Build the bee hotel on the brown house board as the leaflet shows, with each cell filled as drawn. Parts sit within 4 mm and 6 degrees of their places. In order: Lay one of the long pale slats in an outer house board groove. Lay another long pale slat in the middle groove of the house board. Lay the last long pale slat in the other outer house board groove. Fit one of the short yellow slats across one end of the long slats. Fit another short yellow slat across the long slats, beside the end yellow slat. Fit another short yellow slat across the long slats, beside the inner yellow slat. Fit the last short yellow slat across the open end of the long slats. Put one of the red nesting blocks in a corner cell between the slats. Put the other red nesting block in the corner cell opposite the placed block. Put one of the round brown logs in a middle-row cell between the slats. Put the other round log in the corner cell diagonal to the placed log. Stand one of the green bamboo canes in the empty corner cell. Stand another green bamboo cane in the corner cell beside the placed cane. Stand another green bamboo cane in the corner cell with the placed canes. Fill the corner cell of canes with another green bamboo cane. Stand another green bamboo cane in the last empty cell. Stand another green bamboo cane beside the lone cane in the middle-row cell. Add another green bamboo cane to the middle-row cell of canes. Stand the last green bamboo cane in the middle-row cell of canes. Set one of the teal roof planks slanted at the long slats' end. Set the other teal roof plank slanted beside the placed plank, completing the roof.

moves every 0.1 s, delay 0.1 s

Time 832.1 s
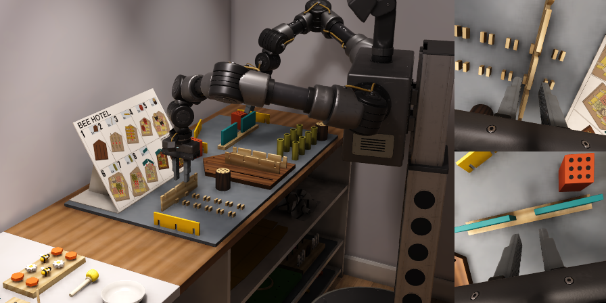C521 R523702870470594516548500588026e588614894 L466717737500600500412500548026e503624692

L500519500
L500511500
hold
L501500500
hold
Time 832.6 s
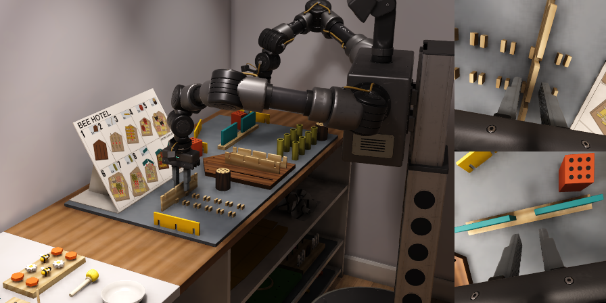C521 R523702870470594516548500588026e588614894 L466723737500600500412500548026e502629693

hold
L499500500500500500474
hold
L500500500
hold
hold
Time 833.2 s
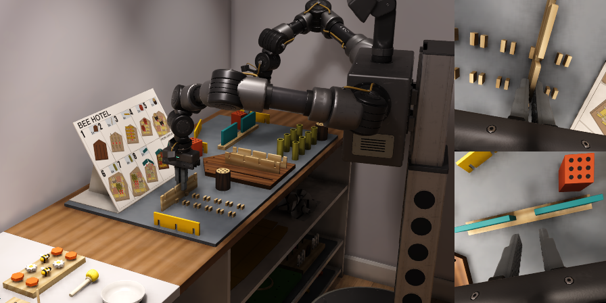C521 R523702870470594516548500588026e588614894 L466723737500600500412500548006e502629693

hold
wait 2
L500487500
L501473500500501500500
L506459504500505500500
L513456509500511500500
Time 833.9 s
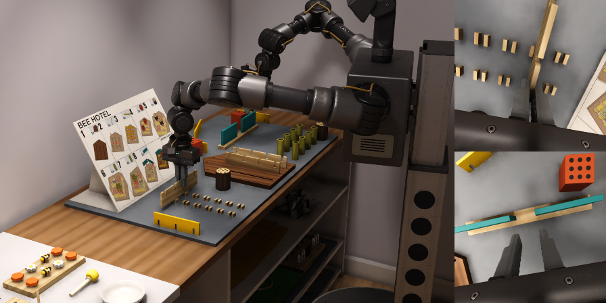C521 R523702870470594516548500588026e588614894 L466718737500600500412500548005e502626692

L520466513499516500500
L523480515499519499500
L524492516500520499500
L524496517500520499500
L524498516500520500500e503491507
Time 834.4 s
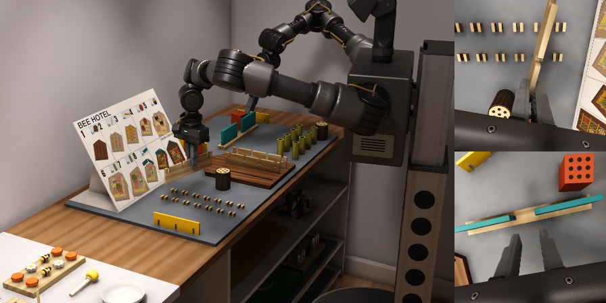C521 R523702871470594516548500588026e588614894 L475704743500600500428500569005e505615693

L524498517500520500500e504490509
L525498517500521500500
L525498517500521500500
L524497516500521500500
L524498517500520499500
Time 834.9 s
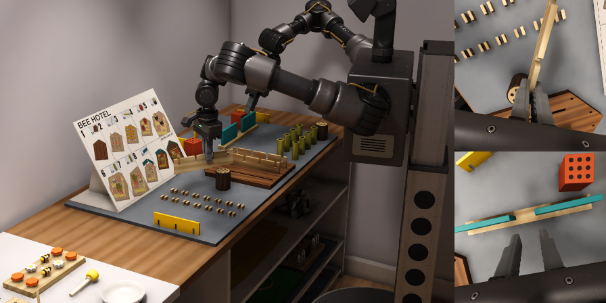C521 R523702871470594516548500588026e588614894 L487703752499600500456500590005e507611697

L524498517500520499500
L525498517501520500500
L524498516501520500500
L524498516500521500500
L525498517500521499500
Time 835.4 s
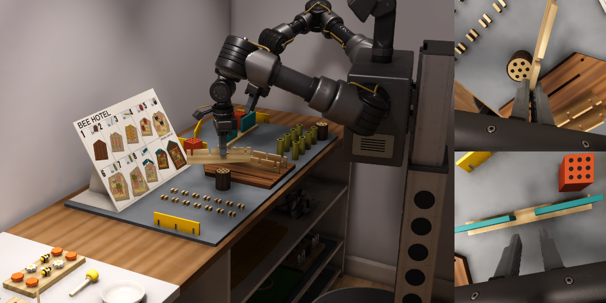C521 R523702871470594516548500588026e588614894 L499702760500600500490500599005e508609703

L524498517500520500500
L525499517500520500500e507492518
L524500516500520500500
L525505516500521500500
L523512516500520500500
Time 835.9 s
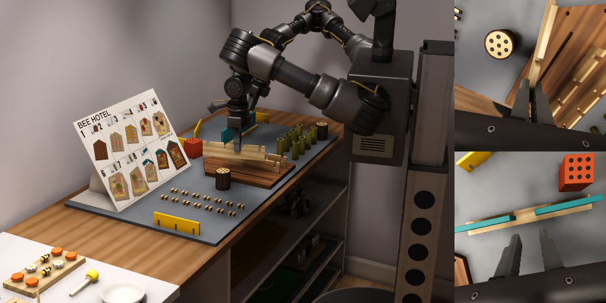C521 R523702870470594516548500588026e588614894 L511702768500600500525500597005e511606712

L518523513500516500500
L512531509500510499500
L506534504
L502531500
L500519499
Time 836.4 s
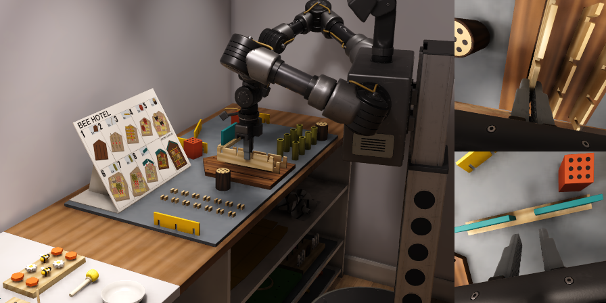C521 R523702871470594516548500588026e588614894 L519713774501600499547500588005e511613721

L500507500
hold
hold
hold
L500502499500501500500
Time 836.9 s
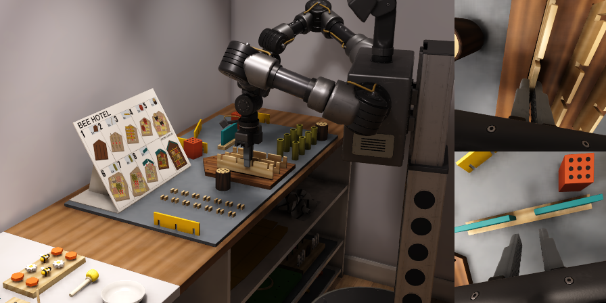C521 R523702871470594516548500588026e588614894 L519718774500600500547500588005e510617722

L500504499
L500507499
L499508500
L500507500
L500504500
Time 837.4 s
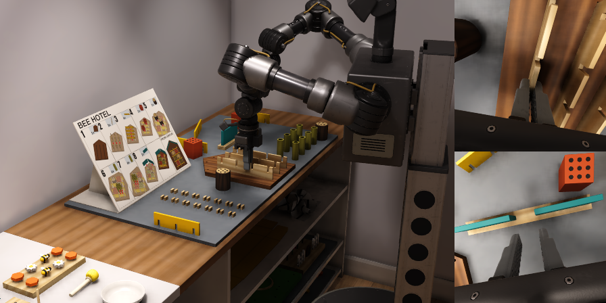C521 R523702871470594516548500588026e588614894 L519721773501600500548500588005e510619722

L500502500
hold
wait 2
L500501500500500500521
L500500500
hold
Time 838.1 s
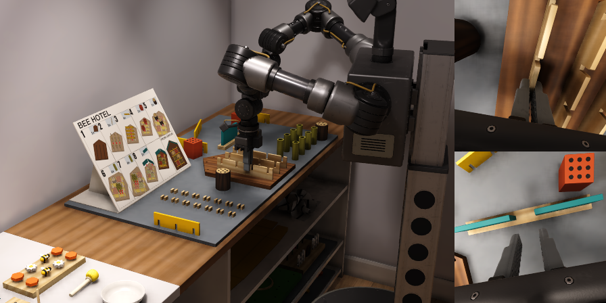C521 R523702870470594516548500588026e588614894 L519722773500600500548500588005e510619722

hold
hold
hold
hold
hold
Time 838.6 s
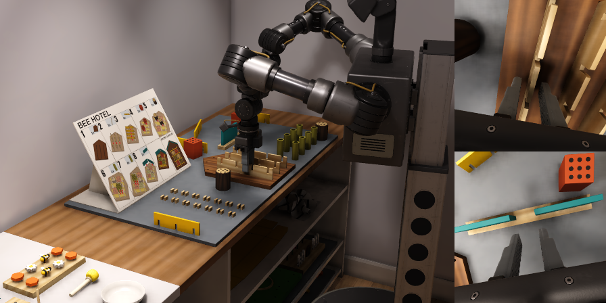C521 R523702870470594516548500588026e588614894 L519722774500600500548500588026e510619722

hold
L500488499e503488498
L500474499
L499459499
L498452496
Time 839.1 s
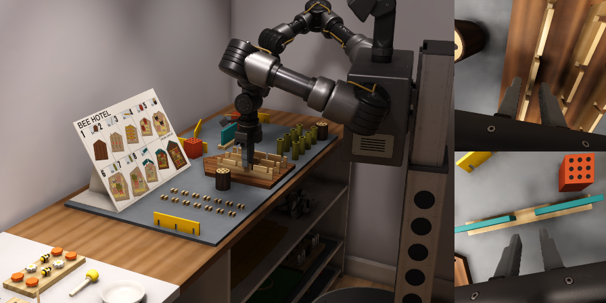C521 R523702871470594516548500588026e588614894 L519713773500600500548500588026e511612720

L490456483
L481470469
L474487458e495488457
L470500454e493497456
L470507452e493503456
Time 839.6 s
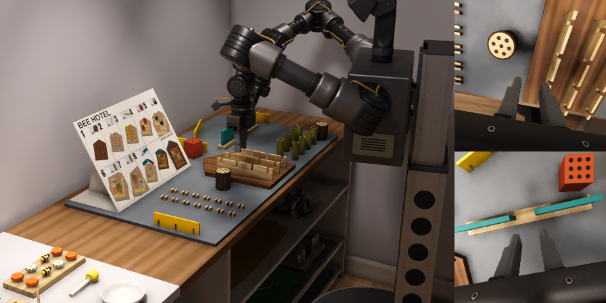C521 R523702870470594516548500588026e588614894 L511700761500600500548500588026e511603707

L470509452e494505456
L470508451500499500500
L470508451
L470508452
L470508452
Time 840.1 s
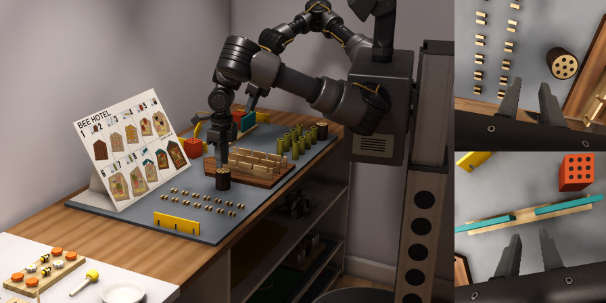C521 R523702870470594516548500588026e588614894 L496704737500600500547499588026e509605685

L470508452e500515461
L470508452e501517462
L470508452e501522464
L469507452500499501500
L470508452
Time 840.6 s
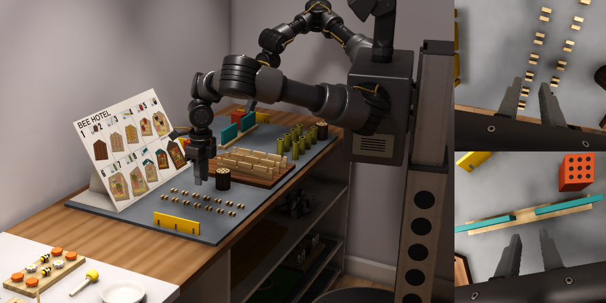C521 R523702870470594516548500588026e588614894 L481708713500600500547499588026e509613666

L470507452
L470508453499499500500
L471507455e502515485
L475507460
L481505469
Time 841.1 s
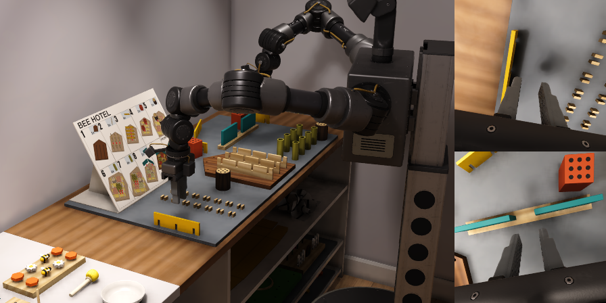C521 R523702871470594516548500588026e588614894 L466712690500600500546500589026e511619655

L489503482
hold
hold
L500499501
hold
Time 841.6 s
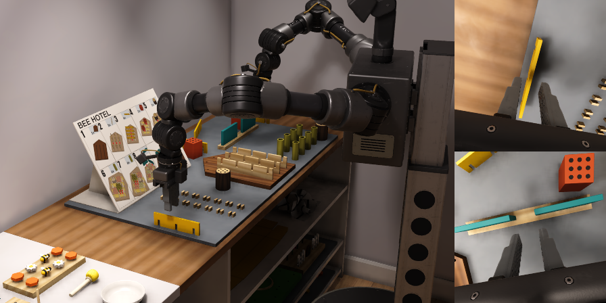C521 R523702871470594516548500588026e588614894 L462713684500600500546500589026e511622653

hold
L496506503
L492513505
L492520505
L495522503e494520504
L498522502
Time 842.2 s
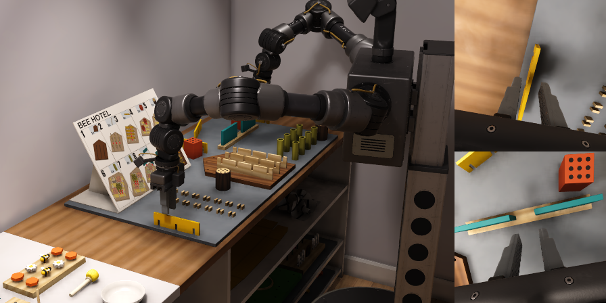C521 R523702871470594516548500588026e588614894 L460717685500600500546500589026e509625656

L499519500
L500512500
hold
hold
hold
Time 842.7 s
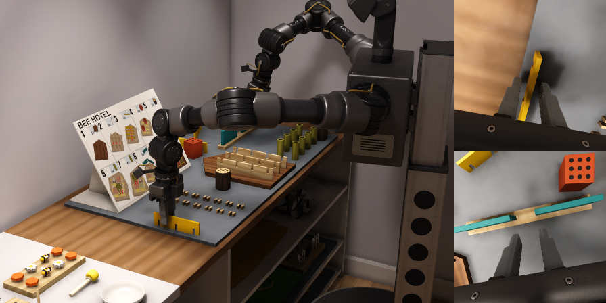C521 R523702870470594516548500588026e588614894 L459725686500600500546500589026e507631657

hold
L500500500500500500474
hold
hold
hold
hold
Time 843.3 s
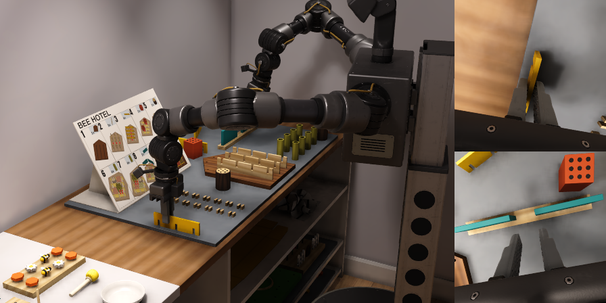C521 R523702870470594516548500588026e588614894 L459725686500600500546500589006e507631657

hold
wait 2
L500487500
L503475502500499500500
L513469514500493500500
L525474526500486500500
